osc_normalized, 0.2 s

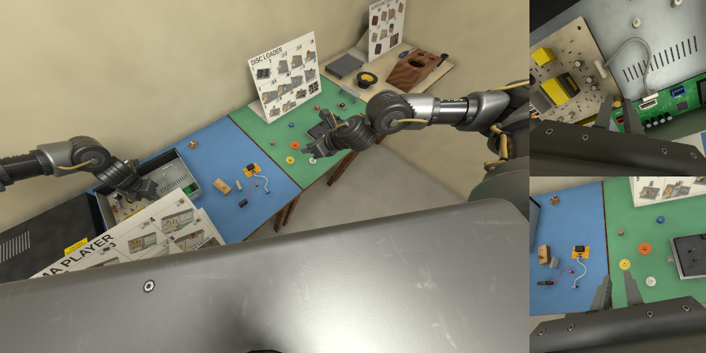R 489 -233 175, 47 33 -82, 58 -82 0, 22. L 448 386 39, 0 -1 -100, -18 -98 1, 20. Base. Camera 114 -11 700, 47 -8 -88, -17 -99 0

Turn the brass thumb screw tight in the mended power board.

[0.000, 0.000, 0.000, 0.000, 0.000, 0.000, 0.59, -0.002, 0.001, 0.000, -0.001, 0.001, 0.483, 0.64, 0.000, 0.000, 0.000]
